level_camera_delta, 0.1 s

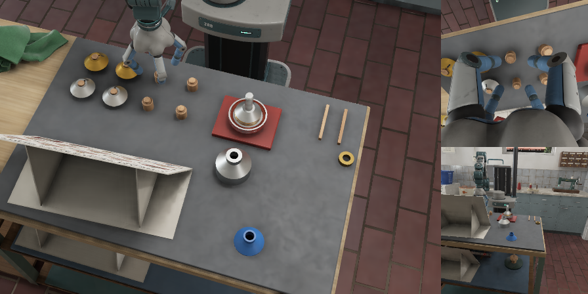R -164 1131 895, 1 100 0, 30 0 -95, 76, tips 0 -47 157, 48 0 158, 0 48 157, -47 0 157. Base. Camera 1238, 0 87 50, 100 0 0

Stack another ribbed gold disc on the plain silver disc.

R454516524500489501501t500500500i500500500m500500500r500500500 B500500500
